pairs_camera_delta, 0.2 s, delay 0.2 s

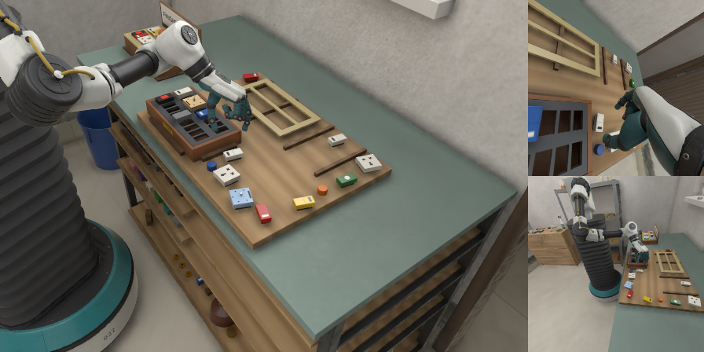R -80 -118 1065, -2 88 47, 100 -1 5, 36, tips 15 11 124, 15 82 125, 7 43 74, -10 40 66, -22 39 59. Base. Camera 743, 4 -74 -67

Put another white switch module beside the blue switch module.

position x=+5 y=+23 z=+3 rotation rx=-1.8 ry=-16.0 rz=-14.4 grip=+1 thumb thumb_x=+0 thumb_y=+0 thumb_z=+0 index index_x=+0 index_y=+0 index_z=+0 middle middle_x=+0 middle_y=-1 middle_z=-1 ring ring_x=+0 ring_y=+0 ring_z=+0 little little_x=+0 little_y=+0 little_z=+0 | base forward=+0 left=+0 turn_left=+0.0
